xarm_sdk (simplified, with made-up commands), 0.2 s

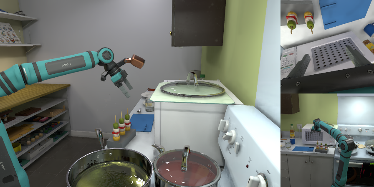R 530 275 253, 54 13 -83, 3 98 18, 98. Base. Camera 642 -783 491, -5 97 -23, 100 5 -2
arm.set_servo_cartesian([530.2, 274.7, 253.1, 168.1, 31.6, 171.9])
arm.set_gripper_position(753)
base.move(0.0, 0.0, 0.0)

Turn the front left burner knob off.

arm.set_servo_cartesian([524.1, 208.2, 256.1, 164.6, 34.9, 165.5])
base.move(0.1, 0.2, 0.0)
